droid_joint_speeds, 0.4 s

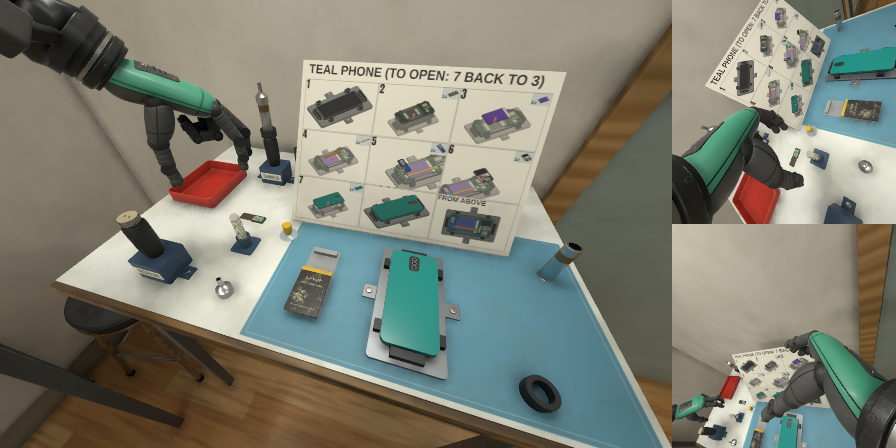R joints 91 69 -8 103 98 -93 80, 477 -298 1223, 24 85 -48, 94 -33 -11, 96, tips 15 -12 123, 21 106 124, 4 106 125, -13 107 122, -28 104 102. L joints 87 54 -39 106 94 -90 -10, 532 183 970, 0 0 -100, -54 84 0, 76, tips 15 0 125, 24 -89 126, 6 -93 125, -10 -40 66, -21 -39 60. Torso joints 118. Base. Head 0 26. Camera 225 1 1150, 72 0 -69, 1 -100 0

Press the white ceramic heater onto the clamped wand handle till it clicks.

[0.00, 0.00, 0.00, 0.00, 0.00, 0.00, 0.00, 0.00, 0.000, 0.000, 0.000, 0.000, 0.000, 0.000, 0.000, 0.000, 0.000, 0.000, 0.000, 0.000, 0.000, 0.000, 0.000, -0.30, 0.14, -0.02, 0.18, -0.12, 0.25, 0.01, 0.57, 0.000, -0.036, 0.000, 0.000, 0.036, 0.000, 0.000, 0.039, 0.000, 0.000, 0.000, 0.000, 0.000, 0.000, 0.000, 0.000, 0.000, 0.000, 0.000, 0.00, 0.00]
